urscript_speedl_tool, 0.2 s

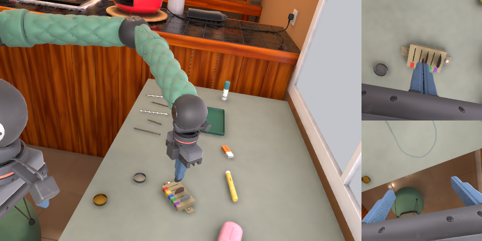R -206 407 292, 0 100 0, -25 0 -97, 110. L 67 569 626, 0 100 0, 54 0 -84, 0. Camera 1431, 6 53 85, 99 -12 0

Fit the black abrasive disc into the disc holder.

speedl(in_tool([0.002, 0.000, 0.002, 0.00, 0.00, 0.00]), a=5) # right
rq_move(0) # right
speedl(in_tool([0.001, 0.085, 0.014, 0.00, 0.00, 0.00]), a=5) # left
rq_move(254) # left
